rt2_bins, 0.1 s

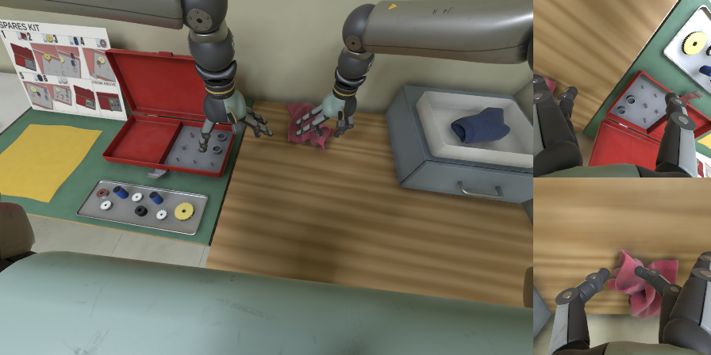R 621 -139 90, 0 1 -100, -3 100 1, 36, tips 0 -27 145, 23 102 130, 0 26 146, -23 103 129. L 486 143 170, -1 1 -100, -45 89 1, 126, tips 0 75 145, 23 -102 129, 0 -74 146, -23 -102 130. Base. Camera 124 8 585, 52 6 -85, 11 -99 0

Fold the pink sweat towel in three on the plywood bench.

0 130 130 122 129 128 123 182 128 128 128 128 128 128 128 128 128 128 128 128 128 128 128 128 128 128 0 128 128 128 128 128 128 128 128 128 128 128 128 128 128 128
